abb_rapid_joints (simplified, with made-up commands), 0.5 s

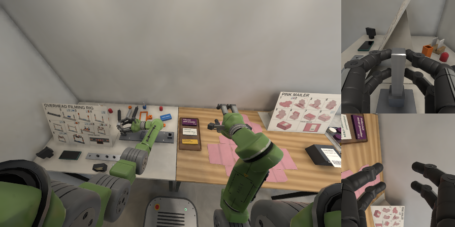R joints 0 -29 47 139 139 119 138, 456 -198 1200, 87 0 -50, 50 3 86, 45, tips 18 -31 146, 18 30 146, -18 30 146, -18 -30 146. L joints -9 19 21 30 60 117 -18, 545 375 925, 1 99 -12, 100 -1 1, 16, tips 18 16 145, 18 -16 145, -18 -16 145, -18 16 146. Torso joints 771. Base. Camera 109 5 1613, 63 4 -77, 7 -100 0
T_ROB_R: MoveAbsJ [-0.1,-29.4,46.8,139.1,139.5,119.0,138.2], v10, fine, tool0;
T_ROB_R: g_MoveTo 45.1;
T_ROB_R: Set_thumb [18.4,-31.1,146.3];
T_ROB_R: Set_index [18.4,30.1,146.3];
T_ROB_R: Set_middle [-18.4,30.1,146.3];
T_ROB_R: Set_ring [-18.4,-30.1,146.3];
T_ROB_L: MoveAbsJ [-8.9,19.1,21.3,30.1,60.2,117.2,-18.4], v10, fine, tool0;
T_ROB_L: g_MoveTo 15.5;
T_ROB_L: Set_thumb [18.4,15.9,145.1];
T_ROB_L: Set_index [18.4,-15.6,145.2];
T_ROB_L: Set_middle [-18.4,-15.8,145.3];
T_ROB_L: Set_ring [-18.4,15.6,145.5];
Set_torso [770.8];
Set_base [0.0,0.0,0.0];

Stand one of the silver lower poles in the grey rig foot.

T_ROB_R: MoveAbsJ [-0.3,-29.3,46.8,139.0,139.4,119.0,138.2], v10, fine, tool0;
T_ROB_R: Set_thumb [18.4,-30.8,146.2];
T_ROB_R: Set_index [18.4,30.4,146.3];
T_ROB_R: Set_middle [-18.4,30.4,146.3];
T_ROB_R: Set_ring [-18.4,-30.4,146.3];
T_ROB_L: MoveAbsJ [-8.8,24.4,14.9,25.9,61.4,115.8,-12.4], v60, fine, tool0;
T_ROB_L: g_MoveTo 1.2;
T_ROB_L: Set_thumb [18.4,9.9,143.1];
T_ROB_L: Set_index [18.4,-6.6,142.2];
T_ROB_L: Set_middle [-18.4,-6.9,142.3];
T_ROB_L: Set_ring [-18.4,6.6,142.5];
Set_base [-0.1,0.2,0.0];
